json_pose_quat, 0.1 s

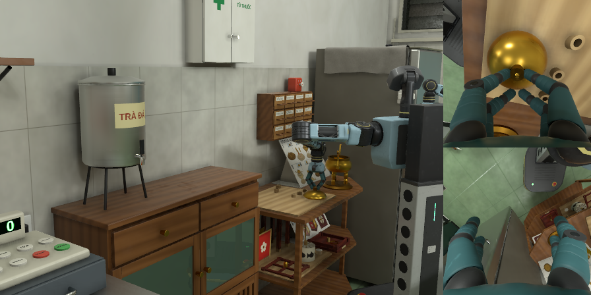R 218 -300 371, 0 0 -100, 0 100 0, 112, tips 19 -66 131, 19 66 131, -19 66 131, -19 -66 131. L 364 279 64, 0 0 -100, 68 73 0, 17, tips 18 16 131, 19 -17 131, -19 -10 129, -19 10 129. Base. Camera -1698 1624 676, 92 -36 -17, -37 -93 0
{"right": {"position": [0.218, -0.300, 0.371], "rotation": [0.001, 0.000, -1.000, -0.001], "gripper": 0.112, "thumb": [0.019, -0.066, 0.131], "index": [0.019, 0.066, 0.131], "middle": [-0.019, 0.066, 0.131], "ring": [-0.019, -0.066, 0.131]}, "left": {"position": [0.364, 0.279, 0.064], "rotation": [0.001, -0.365, -0.931, 0.001], "gripper": 0.017, "thumb": [0.018, 0.016, 0.131], "index": [0.019, -0.017, 0.131], "middle": [-0.019, -0.010, 0.129], "ring": [-0.019, 0.010, 0.129]}, "base": [0.000, 0.000, 0.000]}

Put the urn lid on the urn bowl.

{"left": {"rotation": [0.000, -0.365, -0.931, 0.001], "gripper": 0.001, "thumb": [0.018, -0.004, 0.121], "index": [0.019, 0.015, 0.115], "middle": [-0.019, 0.013, 0.116], "ring": [-0.019, -0.012, 0.116]}}
